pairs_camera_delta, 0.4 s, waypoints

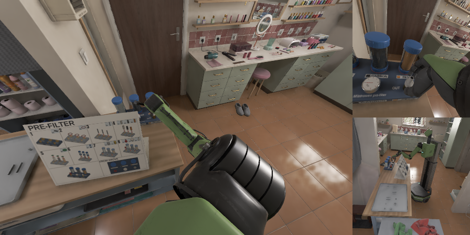R -145 -33 742, -26 58 77, 19 -75 63, 36, tips 15 21 125, 23 72 126, 6 72 126, -10 40 65. Base. Head -49 48. Camera 613, 0 -66 -75

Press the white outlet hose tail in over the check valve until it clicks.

position x=+0 y=-17 z=-18 rotation rx=+0.1 ry=-0.3 rz=+0.1 grip=+4 thumb thumb_x=+0 thumb_y=-3 thumb_z=+0 index index_x=+0 index_y=+3 index_z=+0 middle middle_x=+0 middle_y=+3 middle_z=+0 ring ring_x=+0 ring_y=+0 ring_z=+1 | base forward=+0 left=+0 turn_left=+0.0 | head pan=+0.1 tilt=+0.0
